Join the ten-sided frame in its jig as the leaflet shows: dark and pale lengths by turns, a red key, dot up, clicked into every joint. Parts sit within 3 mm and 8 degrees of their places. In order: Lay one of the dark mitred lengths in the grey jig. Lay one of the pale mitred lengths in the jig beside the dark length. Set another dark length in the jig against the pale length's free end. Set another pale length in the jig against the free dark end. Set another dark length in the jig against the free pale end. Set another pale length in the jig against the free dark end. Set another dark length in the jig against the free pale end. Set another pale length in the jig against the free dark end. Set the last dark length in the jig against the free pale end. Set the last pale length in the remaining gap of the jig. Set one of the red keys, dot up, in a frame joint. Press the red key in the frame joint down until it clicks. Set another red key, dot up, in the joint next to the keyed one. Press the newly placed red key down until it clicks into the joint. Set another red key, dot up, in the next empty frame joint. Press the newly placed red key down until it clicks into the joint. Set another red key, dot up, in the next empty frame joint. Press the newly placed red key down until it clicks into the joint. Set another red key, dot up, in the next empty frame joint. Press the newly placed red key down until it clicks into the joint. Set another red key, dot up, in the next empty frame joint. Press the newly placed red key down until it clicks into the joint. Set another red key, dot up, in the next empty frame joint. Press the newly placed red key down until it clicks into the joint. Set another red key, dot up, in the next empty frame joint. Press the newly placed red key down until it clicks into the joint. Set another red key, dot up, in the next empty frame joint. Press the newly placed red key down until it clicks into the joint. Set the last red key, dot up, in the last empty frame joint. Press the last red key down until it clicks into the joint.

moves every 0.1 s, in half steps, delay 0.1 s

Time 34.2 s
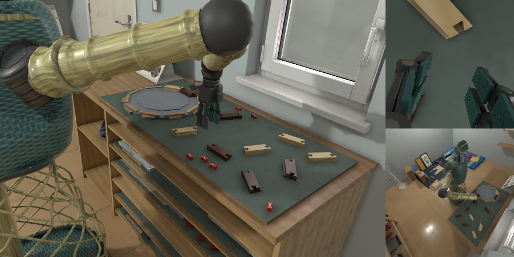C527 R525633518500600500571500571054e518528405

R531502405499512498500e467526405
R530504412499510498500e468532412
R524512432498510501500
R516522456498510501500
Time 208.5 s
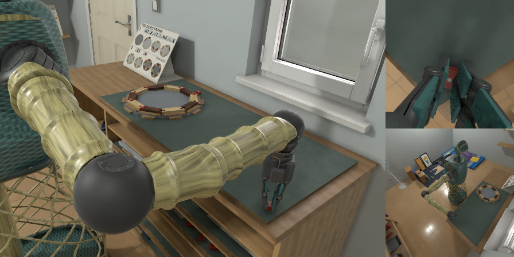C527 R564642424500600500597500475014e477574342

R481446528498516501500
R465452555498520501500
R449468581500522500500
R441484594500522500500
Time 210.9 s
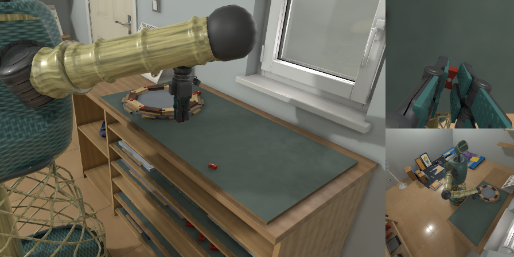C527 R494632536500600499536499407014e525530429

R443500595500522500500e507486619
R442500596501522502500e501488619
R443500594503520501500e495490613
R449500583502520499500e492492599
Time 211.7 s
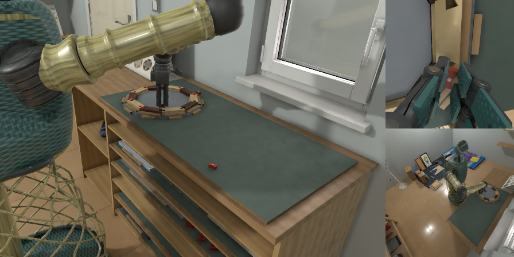C527 R475634567500600500507500400014e524527469

R499502503500502500500
hold
hold
R498504501
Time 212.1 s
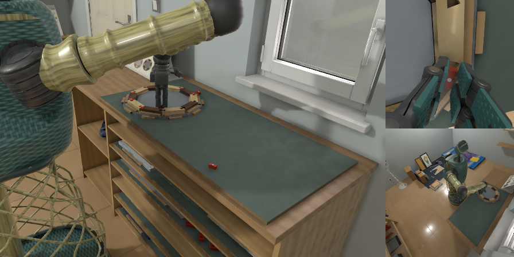C527 R475634568500600500506500400014e524527469

R497510499
R497512499500502500500
R499512498
R499512498
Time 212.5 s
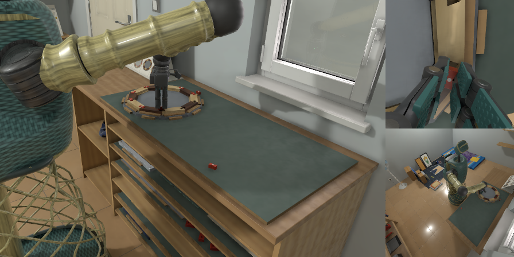C527 R475637567500600500505500400014e524528470

R500512500
R500512500
hold
R498512501
hold
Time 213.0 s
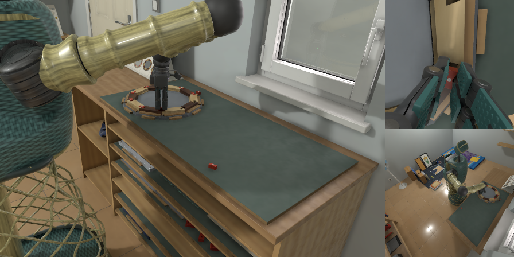C527 R474637567500600500505500400014e524528470

R498510501
R498502501e503506497
R498492501e502504495
R500490500e500498496
R500494500
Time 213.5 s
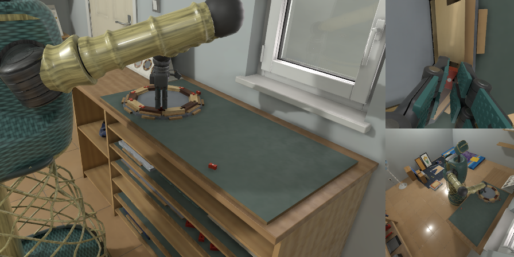C527 R474636567500600500505500400014e524528470

R501504502
R500510500
R500512500
R500512500
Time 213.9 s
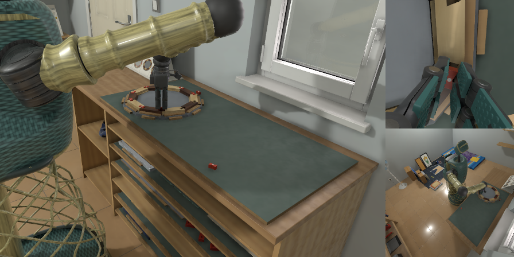C527 R475637567500600500505500400014e524528470

hold
R500512500500502500500
hold
R500512500500500500500
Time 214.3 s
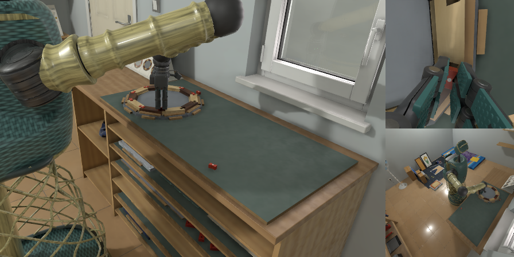C527 R475637567500600500504500400014e524528470

R500510500
R500502500
R500492500
hold
R499494498
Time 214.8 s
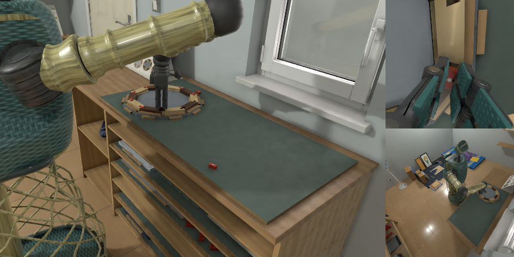C527 R475636567500600500504500400014e524527470

R499502498
R500508500e504510499
R500512500
R500512500
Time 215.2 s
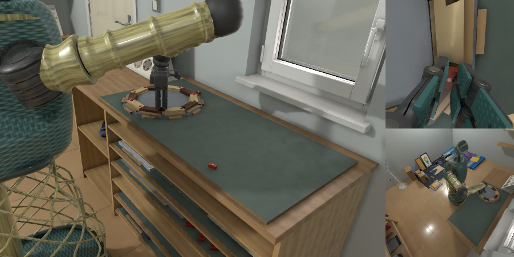C527 R475637567500600500504500400014e524528470

R500512500
hold
hold
R500502500
R498492501
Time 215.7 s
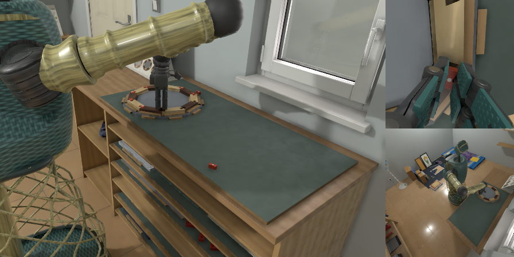C527 R475637567500600500504500400014e524528470

R499490503
R499494503
R501504502
R502508499
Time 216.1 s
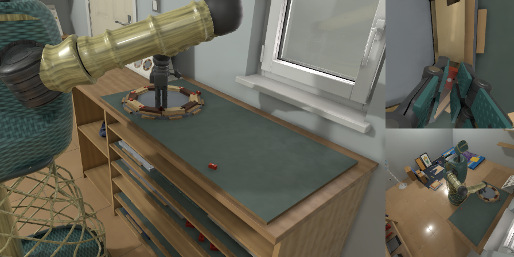C527 R475636568500600500504500400014e524527470

R500512500
R498512501e505514502
Re503512503
R498512501
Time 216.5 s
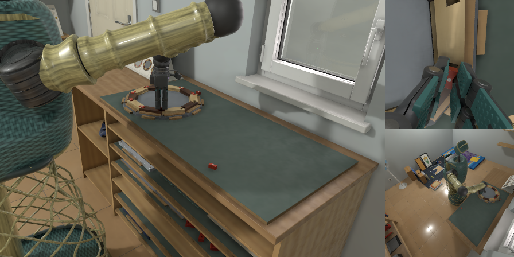C527 R475637567500600500504500400014e524528470

hold
hold
R498502501
R498492501
R498490501
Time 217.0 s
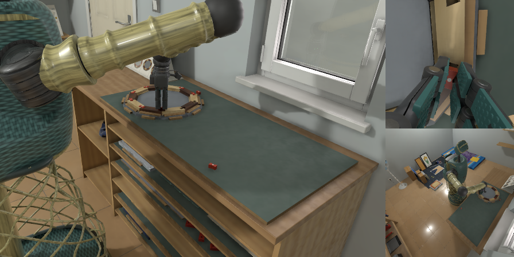C527 R475637568500600500504500400014e524528470

R500494500
R501504497500502500500
R502508499
R500512500
